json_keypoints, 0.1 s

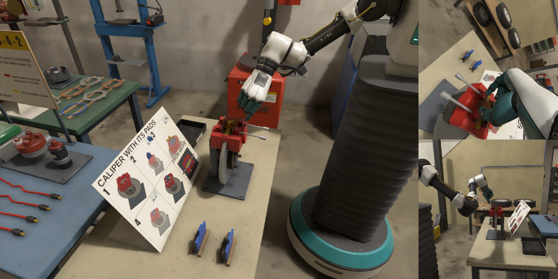R 469 -441 1065, 5 -34 -94, 98 19 -2, 15, tips 15 26 124, 15 68 125, 6 44 74, -10 41 65, -22 39 59. Base. Camera 1124 -196 1490, -68 -42 -60, -50 87 -4
{"arm": {"points": [463.0, -400.0, 1178.2, 451.7, -444.0, 1065.7, 486.2, -437.2, 1065.1], "thumb": [14.7, 25.6, 123.8], "index": [15.1, 68.0, 125.3], "middle": [6.4, 43.6, 74.1], "ring": [-9.8, 40.7, 65.4], "little": [-21.7, 39.0, 59.3]}, "base": [0.0, 0.0, 0.000]}

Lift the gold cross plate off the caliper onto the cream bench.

{"arm": {"points": [475.5, -443.1, 1183.5, 466.0, -486.4, 1070.6, 500.5, -479.6, 1070.5], "thumb": [14.6, 25.7, 123.8], "index": [14.8, 68.2, 125.2], "middle": [6.4, 43.3, 74.5], "ring": [-9.8, 40.8, 65.5], "little": [-21.6, 38.9, 59.3]}, "base": [0.0, -0.1, 0.000]}
